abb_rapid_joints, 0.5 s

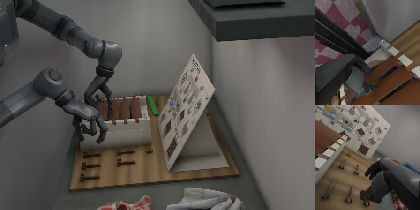R joints -9 38 -57 131 -25 -86 79, 355 -124 122, 1 -1 -100, 96 -28 1, 45, tips 17 16 123, 26 77 125, 6 77 124, -13 41 66. L joints 34 49 -60 120 73 -97 -110, 385 130 118, 27 -2 -96, 96 -1 27, 36, tips 17 -20 123, 26 -72 124, 6 -74 125, -14 -43 56. Torso joints 788. Base. Camera 496 -1497 741, 5 93 -36, 100 -8 -5
T_ROB_R: MoveAbsJ [-8.7,38.4,-57.0,130.6,-24.6,-85.7,78.5], vmax, fine, tool0;
T_ROB_R: g_MoveTo 44.5;
T_ROB_R: Set_thumb [16.6,16.2,123.2];
T_ROB_R: Set_index [26.3,77.2,124.8];
T_ROB_R: Set_middle [5.6,77.2,124.4];
T_ROB_R: Set_ring [-13.1,40.5,66.3];
T_ROB_L: MoveAbsJ [34.1,48.7,-59.7,119.8,73.3,-96.7,-110.0], vmax, fine, tool0;
T_ROB_L: g_MoveTo 36.1;
T_ROB_L: Set_thumb [16.7,-20.3,123.3];
T_ROB_L: Set_index [25.8,-72.0,124.2];
T_ROB_L: Set_middle [5.6,-73.8,125.0];
T_ROB_L: Set_ring [-13.5,-42.7,56.4];
Set_torso [787.9];
Set_base [0.0,0.0,0.0];

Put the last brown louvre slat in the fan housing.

T_ROB_R: g_MoveTo 44.8;
T_ROB_R: Set_thumb [16.7,16.1,123.2];
T_ROB_R: Set_index [26.5,78.0,124.0];
T_ROB_R: Set_middle [5.6,77.4,124.2];
T_ROB_R: Set_ring [-13.2,40.5,66.4];
T_ROB_L: g_MoveTo 40.1;
T_ROB_L: Set_thumb [16.7,-18.3,123.3];
T_ROB_L: Set_index [25.9,-74.9,124.2];
T_ROB_L: Set_middle [5.6,-75.3,125.0];
T_ROB_L: Set_ring [-13.3,-40.2,65.7];
